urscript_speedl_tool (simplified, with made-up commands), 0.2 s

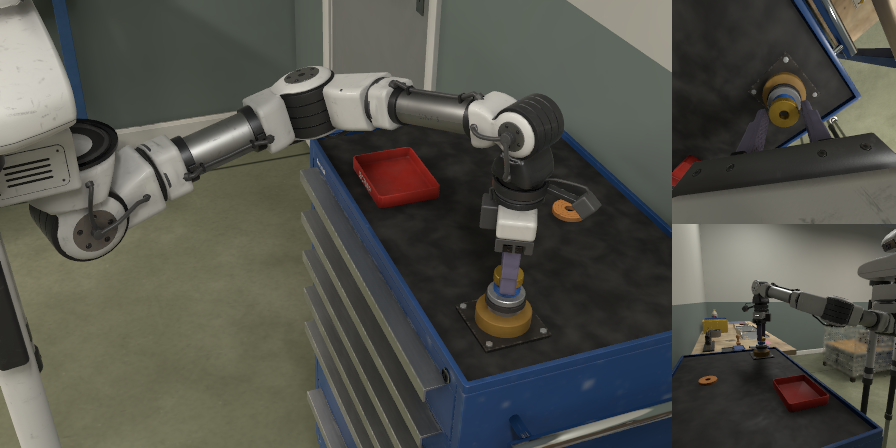R 229 741 927, 1 100 1, -19 1 -98, 46. Base. Camera 831, 0 58 81, 100 0 0

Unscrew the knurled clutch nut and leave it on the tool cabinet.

speedl(in_tool([0.000, 0.001, 0.001, 0.00, -0.01, 0.43]), a=5)
rq_move(192)
set_base([0.000, 0.000, 0.00])
